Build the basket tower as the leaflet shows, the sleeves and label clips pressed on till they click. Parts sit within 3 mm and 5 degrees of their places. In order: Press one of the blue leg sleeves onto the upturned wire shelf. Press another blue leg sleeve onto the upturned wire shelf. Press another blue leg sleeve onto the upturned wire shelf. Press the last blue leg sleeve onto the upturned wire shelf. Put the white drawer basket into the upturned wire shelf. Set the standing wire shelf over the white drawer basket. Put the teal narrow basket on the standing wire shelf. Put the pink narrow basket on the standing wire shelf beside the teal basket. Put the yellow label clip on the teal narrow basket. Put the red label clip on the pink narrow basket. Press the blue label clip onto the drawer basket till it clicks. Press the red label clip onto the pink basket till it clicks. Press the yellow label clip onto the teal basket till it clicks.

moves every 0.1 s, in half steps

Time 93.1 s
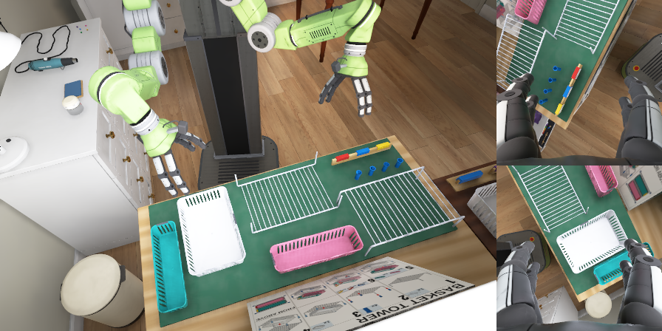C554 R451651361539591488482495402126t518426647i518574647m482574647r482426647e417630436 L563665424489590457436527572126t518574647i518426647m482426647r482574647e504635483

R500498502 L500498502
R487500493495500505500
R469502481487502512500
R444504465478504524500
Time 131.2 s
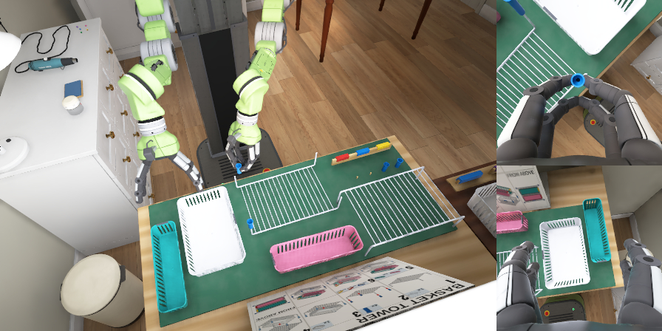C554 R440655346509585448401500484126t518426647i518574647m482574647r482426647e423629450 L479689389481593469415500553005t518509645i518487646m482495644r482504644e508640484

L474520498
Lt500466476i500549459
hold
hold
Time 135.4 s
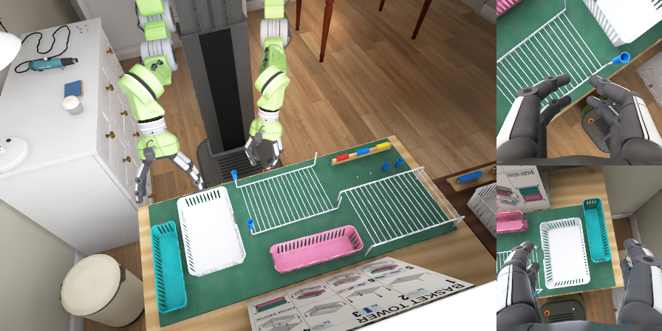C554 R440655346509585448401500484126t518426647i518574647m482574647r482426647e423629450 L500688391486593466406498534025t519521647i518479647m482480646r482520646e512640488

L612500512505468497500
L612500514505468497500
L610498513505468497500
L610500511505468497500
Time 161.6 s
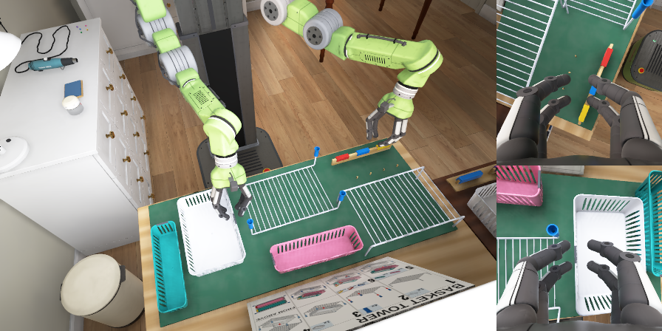C554 R474690349500588453405486472023t518480647i518520647m482520647r482481646e436635446 L590685405474592472441507580024t519520647i518480646m482480646r482520647e549630475

hold
hold
hold
R495500503 L496498501
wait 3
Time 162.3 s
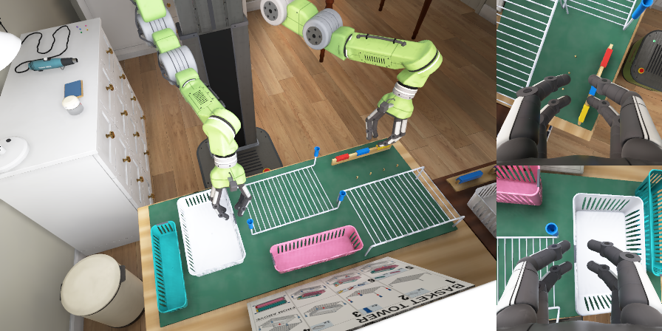C554 R474691349501588453405486472023t518480647i518520647m482520647r482481646e436635447 L590685405474592472441507580024t519520647i518480646m482480646r482520647e549630475

R498524500
R498550500
R498562500
R498554500t500503500i500497500m500497500r500502500
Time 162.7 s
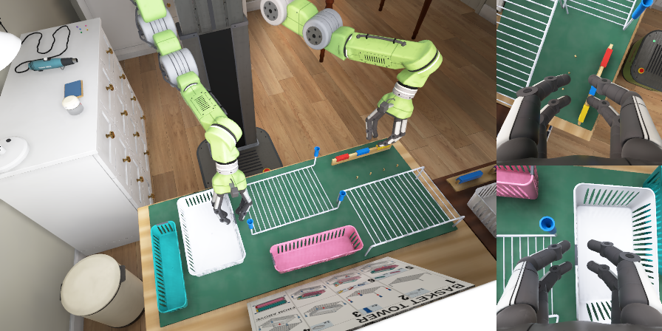C554 R474699349500589454405486472023t518480647i518520647m482520647r482481646e436637446 L590685405474592472441507580024t519520647i518480646m482480646r482520647e549630475

R498540502t500505500i500495500m500495500r500504500
R497528503t500505500i500495500m500495500r500505500
R498512502t500505500i500495500m500495500r500505500
Rt500505500i500495500m500495500r500505500
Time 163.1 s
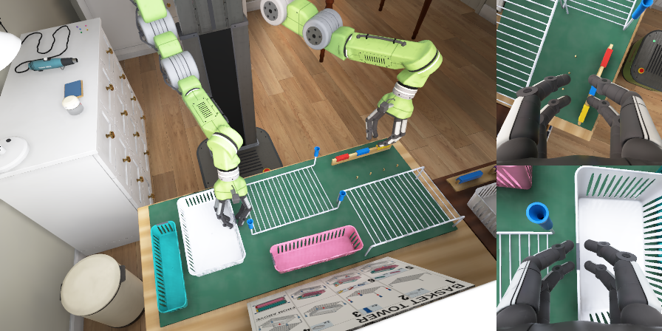C554 R474706349500588453405486472012t518486647i518515647m482515647r482485646e437639446 L590685405474592472441507580024t519520647i518480646m482480646r482520647e549630475

Rt500505500i500495500m500495500r500505500
Rt500505500i500494500m500494500r500505500
Rt500505500i500494500m500494500r500505500
Rt500505500i500494500m500494500r500505500
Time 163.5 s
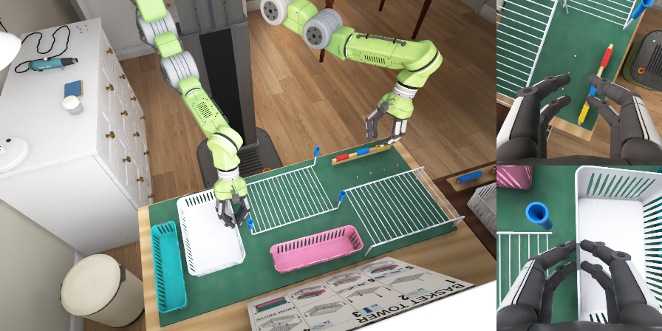C554 R474706349501588453405486472000t518492647i518509647m482508647r482491647e437639446 L590685405474592472441507580024t519520647i518480646m482480646r482520647e549630475

Rt500501500i500498500r500505500
Rt500506497i500491496m500491496r500507497
Rt500516491i500477487m500478487r500521488
Rt500525484i500466476m500466476r500532477
R500496502t500526484i500464475m500465475r500534476e500508498 Le500498498
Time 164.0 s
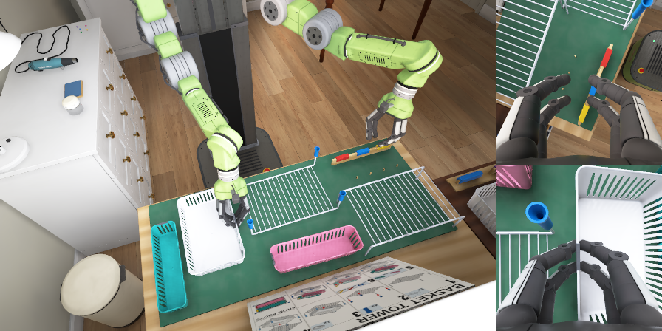C554 R474706349501588453405486472000t519494646i518506646m482505646r482494646e437639446 L590685405474592472441507580024t519520647i518480646m482480646r482520647e549630475

R500486502t500525484i500465475r500533477e502504498
R500476500500500502500m500466476r500532478e503496497
R498466500t499524485e503490497 L498496502500500500500
R498460502500498502500e500492500
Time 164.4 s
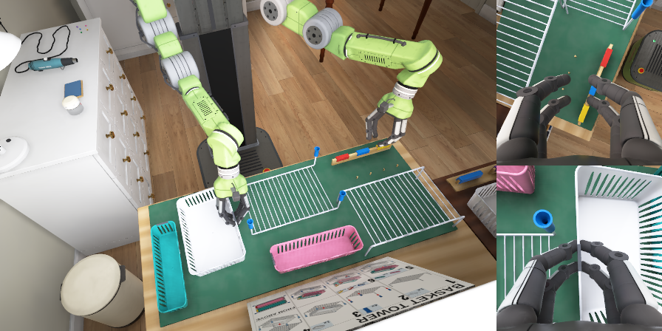C554 R474702349500588453405485472000t519495645i518506646m482505646r482495645e437639446 L589685405474592472441507580024t519520647i518480646m482480646r482520647e549630475

R498438502500484502500
R498418502500468502500
R497402503500454500500
R502402511500446500500
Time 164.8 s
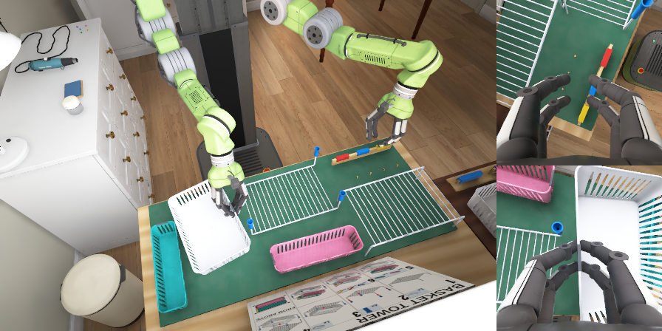C554 R474686349508588454413484454000t519495645i518506646m482505646r482495645e434636447 L590685405473592472441507580024t519520647i518480646m482480646r482520647e549630475

R515414526500442500500
R530434543500442500500
R546458561500442500500
R558478574500442500500
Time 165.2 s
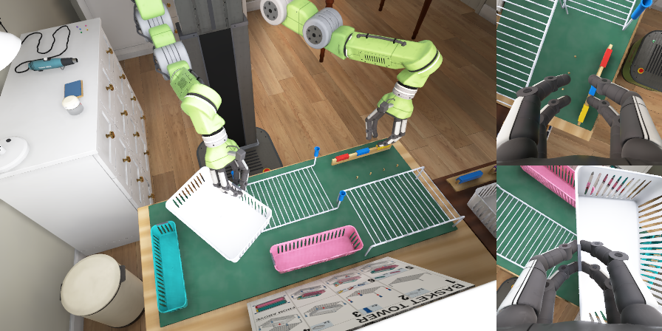C554 R481672357526588460438484423000t519495645i518506646m482505646r482495645e432633451 L589685405473592472441507580024t519520647i518480646m482480646r482520647e549629475

R564492583502442500500
R565496586502444500500
R566498584500446500500
R566504584500446500500
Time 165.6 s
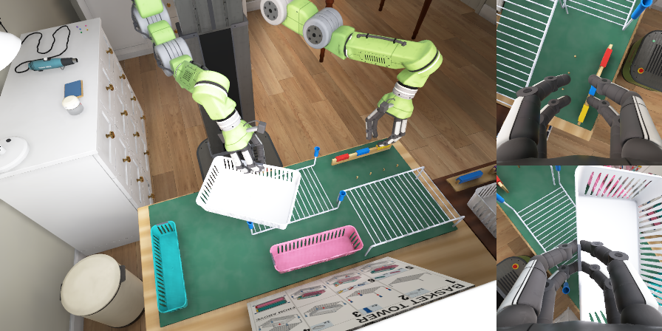C554 R495671374539588473473483405000t519495645i518506646m482505646r482495645e432633456 L589685405473592472441507580024t519520647i518480646m482480646r482520647e549629475

R564510581502442498500
R559520576502442498500
R544546554502446498500
R524572530500454500500
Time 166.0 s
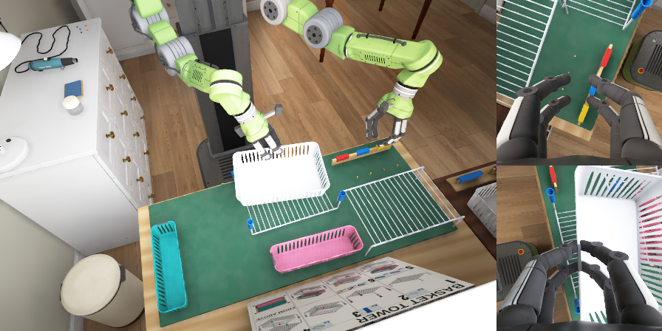C554 R507676389546588491512484402000t519495645i518506646m482505646r482495645e434634457 L590685405474592472441507580024t519520647i518480646m482480646r482520647e549629475

R508584512500468500500
R499582504500482498500
R498572502 L498498502
R498560502
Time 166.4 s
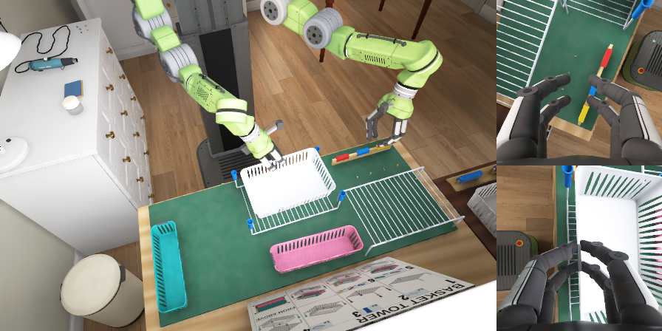C554 R509693391547588499527484405000t519495645i518506646m482505646r482495645e435639455 L590685405474592472441507580024t519520647i518480646m482480646r482520647e549630475

R497536503
hold
hold
hold
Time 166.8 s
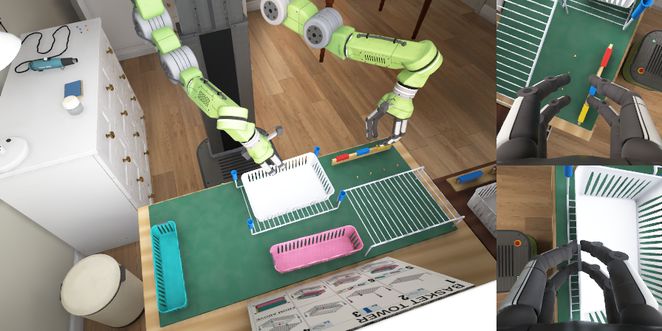C554 R509697391547588499527484405000t519495645i518506646m482505646r482495645e435641456 L590685405473592472441507580024t519520647i518480646m482480646r482520647e549630475

R498510500496502501500
R498522500492502500500
R498528502490502500500
R498524502492502500500
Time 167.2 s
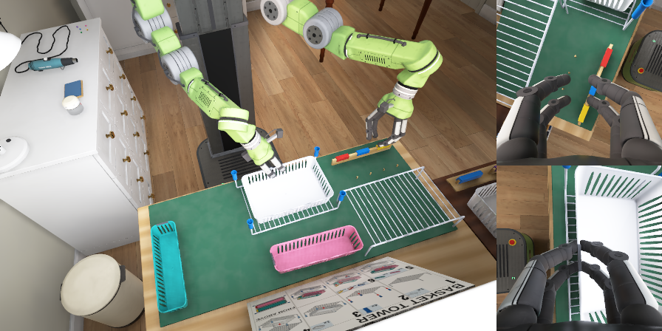C554 R509701391547588494526480406000t519495645i518506646m482505646r482495645e434643457 L590685405473592472441507580024t519520647i518480646m482480646r482520647e549630475

R497524503494502501500
R498518502
R498510502
hold
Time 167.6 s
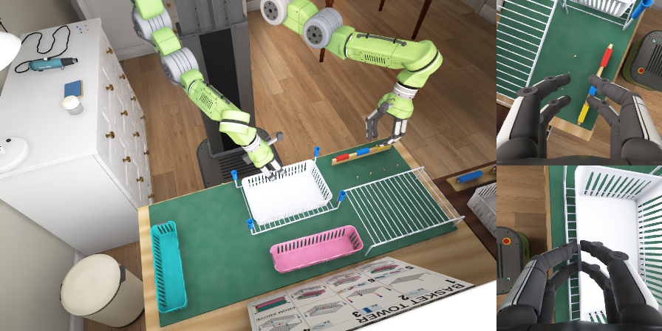C554 R509705391546588492525478406000t519495645i518506646m482505646r482495645e434644458 L590685405473592472441507580024t519520647i518480646m482480646r482520647e549630475

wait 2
Rt500512494i500480490m500481490r500518491
R498496502t500501500i500499500m500499500r500501500
Rt500499500i500501500m500501500r500499500
Rt500499499i500501499m500501499r500499499
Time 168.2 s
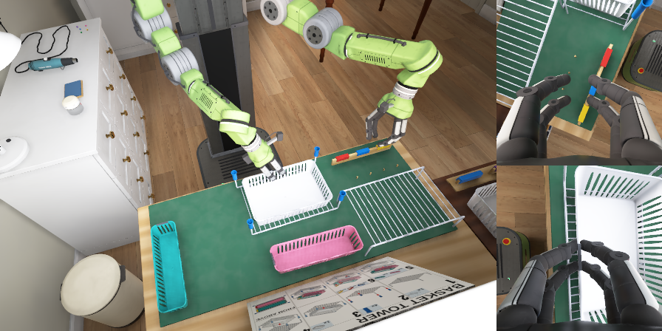C554 R509705391547588491525477406000t519494646i518508647m482507647r482493646e434644458 L590685405473592472441507580024t519520647i518480646m482480646r482520647e549630475

Rt500498499i500501499m500501499r500499499
Rt500498499i500502499m500502499r500498499
R498496502t500491500i500509500m500510500r500491500
R496468501t500491501r500490501
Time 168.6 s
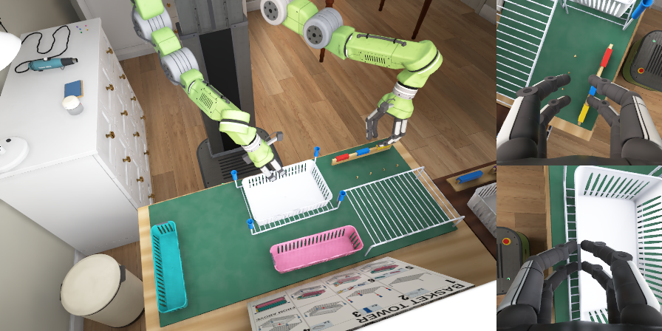C554 R509705391547588491525477406005t519490645i518511646m482510646r482490645e434644458 L590685405473592472441507580024t519520647i518480646m482480646r482520647e549630475

R492436498r500493501e501488496
R478414489e497484493
R457410481502500500500 Le502506498
R431422467
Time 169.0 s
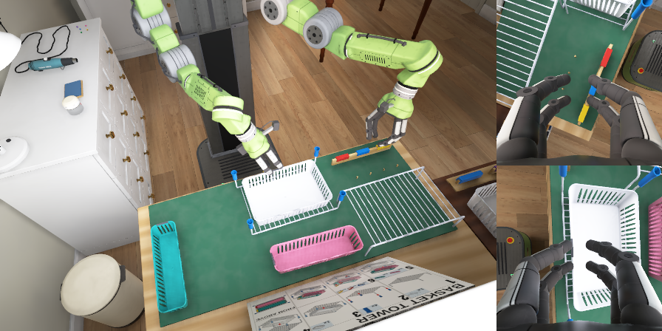C554 R504689389547588491525477406018t519483646i518517646m482518646r482483646e432641458 L590685405473592472441507580024t519520647i518480646m482480646r482520647e549630475

R411444456
R398468449
R393484446
R393496448
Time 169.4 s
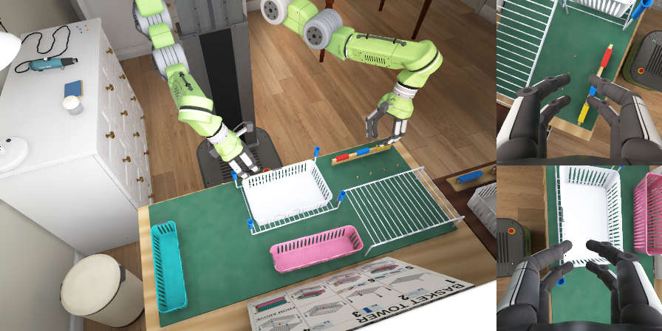C554 R485681379547588492525478406019t519483646i518518646m482518646r482483646e428638455 L590685405473592472441507580024t519520647i518480646m482480646r482520647e549630475

R393498448
R393500448
R394502449
R394508449
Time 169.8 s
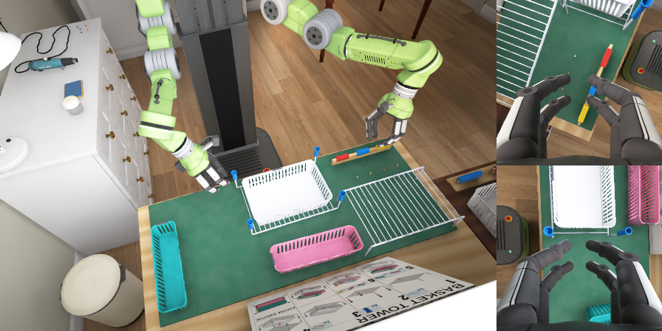C554 R463681368547588492525478406019t519483646i518518646m482518646r482483646e423636449 L590685405473592472441507580024t519520647i518480646m482480646r482520647e549630475

R396514449
R411518456
R429522466
R459516483
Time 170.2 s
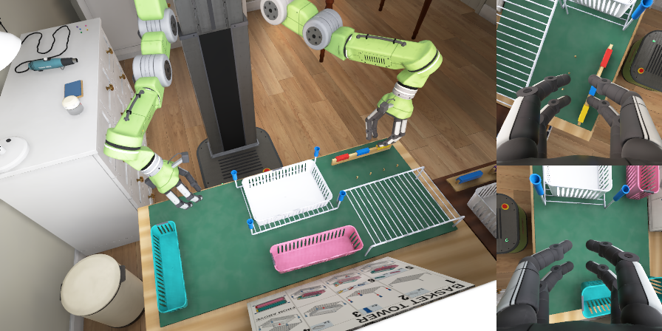C554 R444685358547588493525478406019t519483646i518518646m482518646r482483646e417634440 L589685405474592472441507580024t519520647i518480646m482480646r482520647e549630475

R485506495
hold
hold
hold
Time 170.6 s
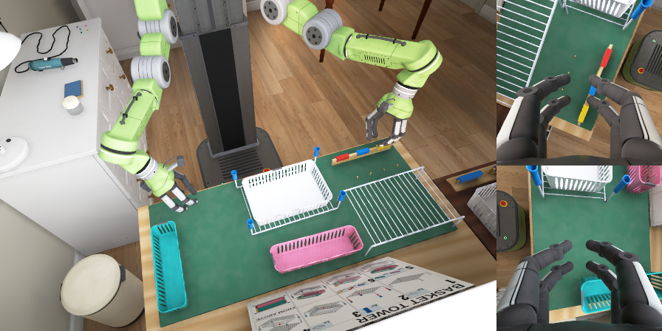C554 R443686358547588492525478406019t519483646i518518646m482518646r482483646e417634440 L589685405474592472441507580024t519520647i518480646m482480646r482520647e549630475

hold
hold
hold
R502498502
hold
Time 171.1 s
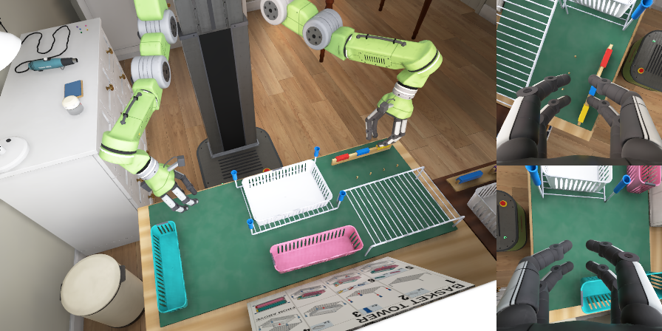C554 R443686357547588492525478406019t519483646i518518646m482518646r482483646e417635440 L589685405474592472441507580024t519520647i518480646m482480646r482520647e549630475

hold
R498500502
B502501500
B511503500
B523507500
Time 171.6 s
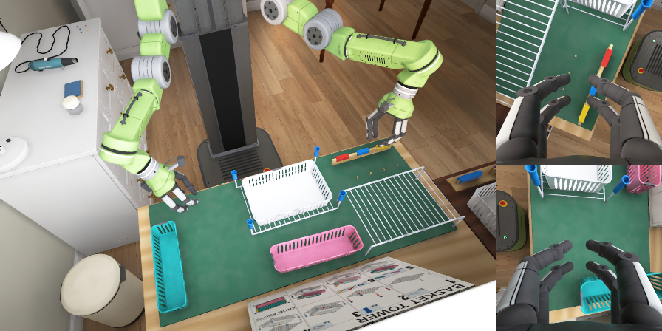C554 R443686357547588492525478406019t519483646i518518646m482518646r482483646e418635438 L590684405474592472441508580024t519520647i518480646m482480646r482520647e550630473

B535511500
B542513500
B546514500
B543513500
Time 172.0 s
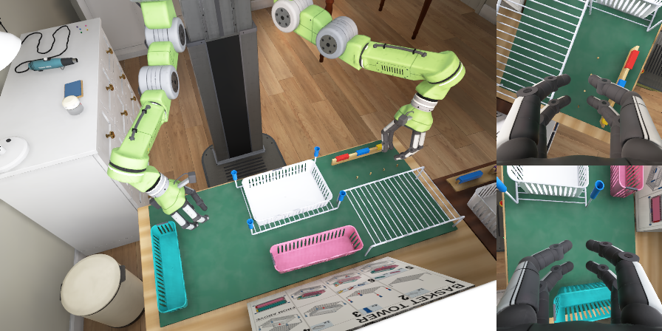C554 R453687342546588492525478406019t519483646i518518646m482518646r482483646e427635424 L600685389474592472441507580024t519520647i518480646m482480646r482520647e559630459

B535511500
B523507500
B511504500
hold
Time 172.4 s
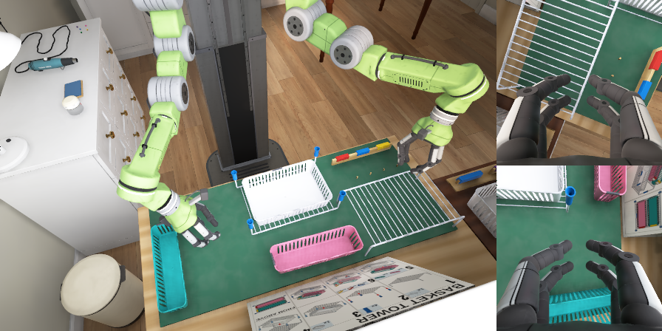C554 R460687332546588492525478406019t519483646i518518646m482518646r482483646e433635415 L607685380473592473441507580024t519520647i518480646m482480646r482520647e565630450

hold
hold
hold
hold
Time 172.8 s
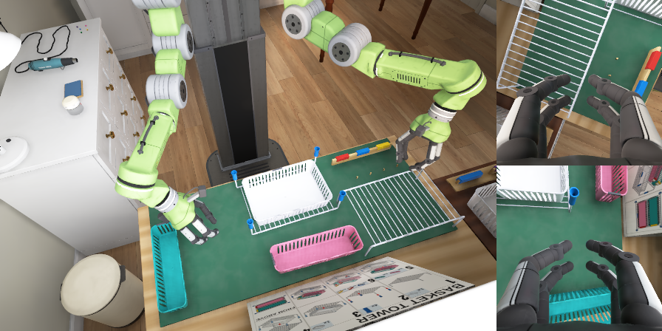C554 R459686333547588492525478406019t519483646i518518646m482518646r482483646e433635415 L606684381474592472441507580024t519520647i518480646m482480646r482520647e565630450

hold
hold
hold
hold
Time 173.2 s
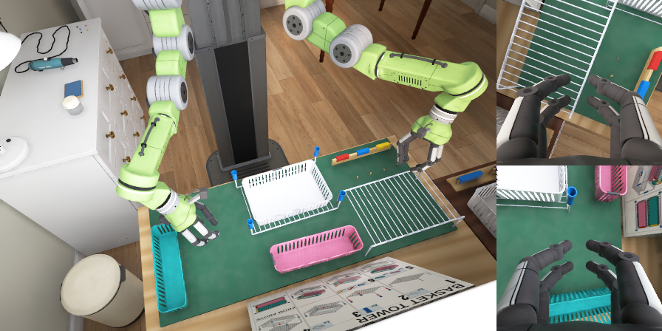C554 R459687333546588492525478406019t519483646i518518646m482518646r482483646e433635415 L606685380473592472441507580024t519520647i518480646m482480646r482520647e565630450

hold
Lt500502501i500498501m500498501r500502501
Lt500514504i500486504m500486504r500514504
Lt500533504i500468504m500467504r500533504
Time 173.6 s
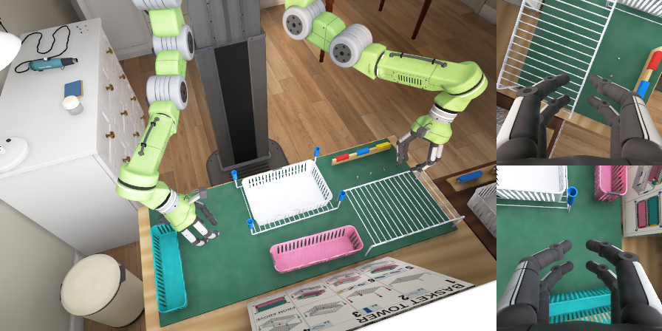C554 R459687333546588492525478406019t519483646i518518646m482518646r482483646e433635415 L606685380474592472441507580032t519524648i518476648m482476648r482524648e565630450

Lt500542500i500455500m500455500r500545500
Lt500536496i500460496m500460496r500540496
Lt500523495r500524495
hold
